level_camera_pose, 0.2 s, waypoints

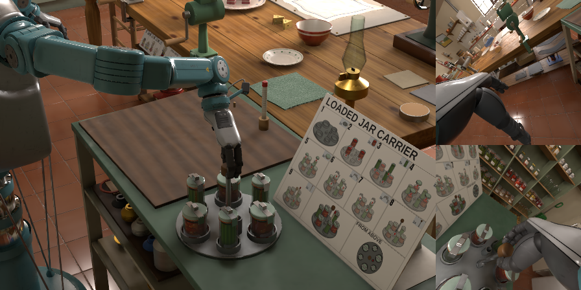R 16 870 1330, 0 100 0, 25 0 -97, 30, tips 14 24 124, 24 69 126, 6 70 125. L -548 898 2104, 0 100 0, -55 0 -83, 96, tips 15 12 123, 21 -106 124, 4 -106 125. Base. Camera 1036, -1 52 85, 100 1 0
R504717582500600500525500403030t500500500i500500500m500500500 L363725776500600500445500417096t500500500i500500500m500500500 B500500500

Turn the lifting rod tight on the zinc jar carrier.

R504717582500600500562500421039t500494500i500506500m500506500
